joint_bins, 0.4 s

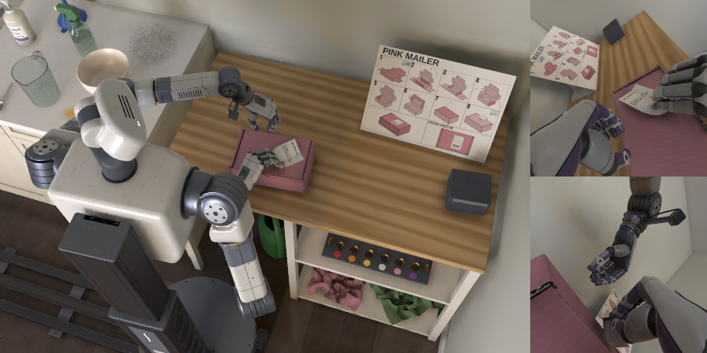R joints -23 15 -30 113 77 59 -97, 429 -221 913, 73 -54 -43, 53 3 85, 0, tips 15 39 124, 20 48 125, 4 50 123, -13 45 121, -27 49 109. L joints 69 0 -82 72 72 -60 -9, 518 -175 941, -2 10 -99, -21 97 10, 25, tips 15 -27 124, 21 -67 125, 4 -67 126, -13 -68 121, -28 -70 109. Torso joints 768. Base. Camera -503 -559 2399, 49 19 -85, 26 -96 -7

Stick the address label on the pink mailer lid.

128 128 128 127 127 129 130 0 129 129 127 128 128 128 128 129 128 128 128 128 128 128 128 128 126 128 126 127 128 128 68 128 128 128 128 128 128 128 128 128 128 128 128 128 128 128 128 128 128 128
